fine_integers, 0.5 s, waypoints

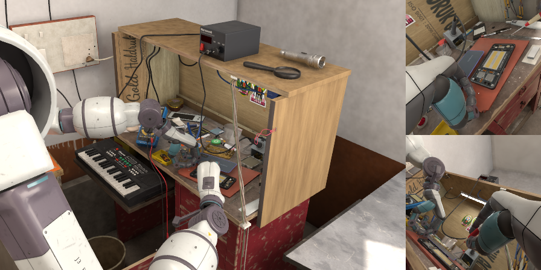R 670 -56 869, 72 53 -44, 25 40 88, 0, tips 21 43 153, 24 70 155, 9 56 79. L 717 146 769, -4 -11 -99, -93 36 0, 0, tips 24 -49 133, 28 -66 135, 9 -55 85. Base. Camera -74 -853 1592, 58 66 -47, 76 -65 3
67008,-5554,86906,8499,21130,12060,0,2139,4274,15328,2440,6968,15493,884,5570,7873,71745,14597,76890,17137,-25116,1089,0,2395,-4929,13273,2762,-6632,13524,893,-5502,8520,0,0,0

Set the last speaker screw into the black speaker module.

77027,5857,89138,3351,19699,9509,0,2250,5170,15099,2593,6089,15207,883,5571,7868,71721,14570,76911,17132,-25114,1104,0,2423,-5117,13210,2796,-6460,13438,893,-5504,8534,2,-7,1
